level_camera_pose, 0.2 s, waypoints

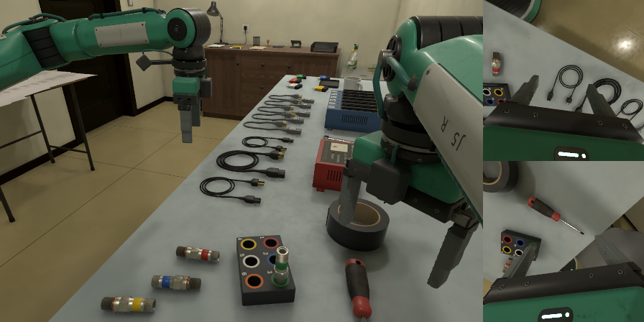R 175 252 279, 0 100 0, 55 0 -84, 110. L -112 249 641, -4 100 1, 5 -1 100, 87. Camera 424, 0 46 89, 100 0 0
R544563320500600500555500416110 L472562410496600501505499600087

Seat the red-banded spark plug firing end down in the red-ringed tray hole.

L474564401494600501542502591079
